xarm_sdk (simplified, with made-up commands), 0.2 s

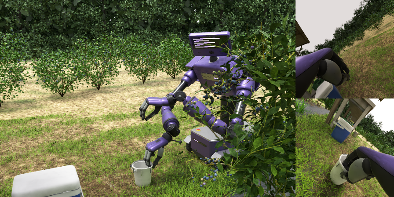R 902 158 151, 21 0 -98, 98 0 21, 3, tips 26 71 217, 41 109 219, 11 93 219, -18 74 100, -38 72 90. L 922 90 546, 44 -28 -86, -72 47 -52, 1, tips 27 -67 218, 37 -96 220, 7 -91 218, -22 -89 213, -48 -93 192. Camera 1690 1981 1123, -38 -90 -20, -92 39 -2
right.set_servo_cartesian([901.5, 158.2, 151.3, 167.8, 0.2, 90.1])
right.set_gripper_position(18)
right.move_thumb(26.4, 71.2, 216.9)
right.move_index(40.9, 108.6, 218.8)
right.move_middle(11.2, 93.3, 219.2)
right.move_ring(-17.6, 74.2, 99.5)
right.move_little(-38.4, 72.4, 90.4)
left.set_servo_cartesian([922.4, 89.6, 545.6, -148.9, 0.4, -123.0])
left.set_gripper_position(4)
left.move_thumb(26.5, -66.7, 217.9)
left.move_index(37.2, -96.4, 219.9)
left.move_middle(7.3, -91.0, 217.8)
left.move_ring(-21.8, -89.1, 213.0)
left.move_little(-48.2, -93.2, 191.5)

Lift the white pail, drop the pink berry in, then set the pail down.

right.set_gripper_position(0)
right.move_thumb(27.4, 89.0, 211.1)
right.move_index(39.8, 102.5, 217.0)
right.move_middle(9.9, 84.7, 215.5)
right.move_ring(-18.1, 75.2, 98.4)
right.move_little(-37.5, 72.0, 90.8)
left.set_servo_cartesian([922.5, 89.7, 545.7, -148.9, 0.4, -123.0])
left.set_gripper_position(0)
left.move_thumb(29.8, -75.4, 215.5)
left.move_index(36.0, -87.3, 217.0)
